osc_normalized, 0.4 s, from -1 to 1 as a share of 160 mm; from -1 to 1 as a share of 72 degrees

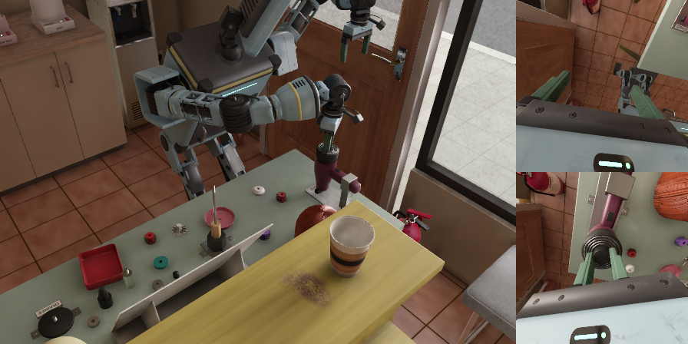R 534 93 1007, -1 0 -100, 48 -87 0, 28. L 327 425 1156, 0 0 -100, 0 -100 0, 110. Base. Camera 1335 -890 1900, -59 50 -63, 64 77 2

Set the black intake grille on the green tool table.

[0.000, -0.002, 0.004, 0.005, -0.001, 0.319, 0.99, 0.000, 0.000, 0.000, 0.000, 0.000, 0.000, -1.00, 0.000, 0.000, 0.000]
